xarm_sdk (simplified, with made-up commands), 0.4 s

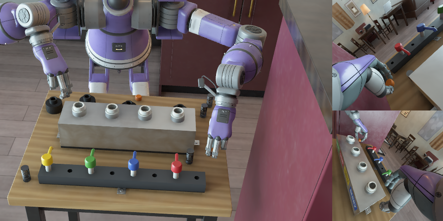R 487 -173 1008, 0 0 -100, 88 48 0, 46, tips 15 16 124, 24 77 125, 6 77 125, -10 40 66. L 636 269 889, 1 0 -100, -96 29 -1, 15, tips 15 -31 124, 24 -61 125, 6 -61 125, -10 -41 59. Base. Camera 1559 -3 1789, -77 11 -63, 9 99 5
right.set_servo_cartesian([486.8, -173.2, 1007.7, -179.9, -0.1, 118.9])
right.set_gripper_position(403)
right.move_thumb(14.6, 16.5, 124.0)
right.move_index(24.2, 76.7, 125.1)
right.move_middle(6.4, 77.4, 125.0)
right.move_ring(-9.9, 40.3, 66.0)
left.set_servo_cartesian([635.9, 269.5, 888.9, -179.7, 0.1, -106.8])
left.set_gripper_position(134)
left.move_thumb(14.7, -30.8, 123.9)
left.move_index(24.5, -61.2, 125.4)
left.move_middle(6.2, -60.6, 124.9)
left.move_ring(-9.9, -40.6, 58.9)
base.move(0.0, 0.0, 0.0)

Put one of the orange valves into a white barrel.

right.set_servo_cartesian([486.8, -173.3, 1007.7, -179.9, -0.1, 118.9])
right.move_thumb(14.7, 16.2, 124.0)
right.move_index(24.2, 76.8, 125.1)
right.move_middle(6.4, 77.4, 124.9)
right.move_ring(-9.9, 40.3, 66.2)
left.set_servo_cartesian([611.0, 216.0, 966.7, -179.7, 0.0, -110.9])
left.set_gripper_position(1)
left.move_thumb(16.7, -40.9, 120.9)
left.move_index(23.2, -55.6, 123.9)
left.move_middle(6.0, -56.5, 123.4)
left.move_ring(-10.0, -41.9, 56.3)
base.move(-0.1, 0.1, 0.0)
